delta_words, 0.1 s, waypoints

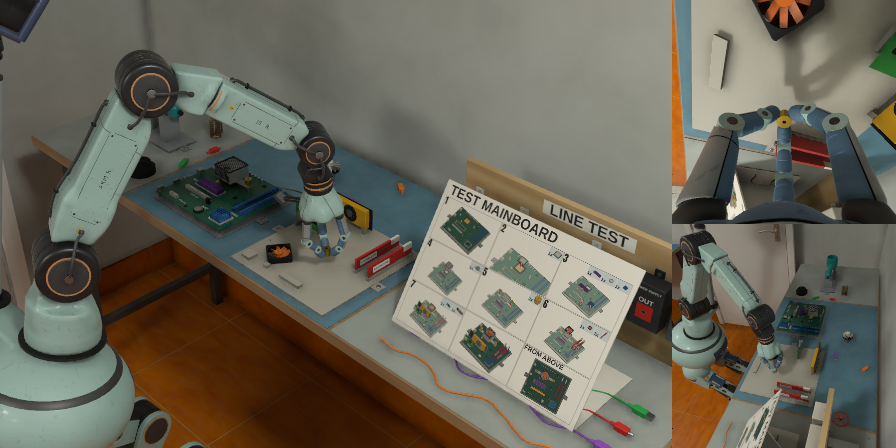R -25 1099 1617, 9 100 3, 77 -9 63, 14, tips 0 -14 147, 13 7 147, -14 8 147. Base. Camera 1148, 0 54 84, 100 0 0

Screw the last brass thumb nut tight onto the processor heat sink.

R left 34 up 13 away 48 tipaway 3 ccw 19 tipright 12 close 14t500505498i495498497m505496497 B500500500
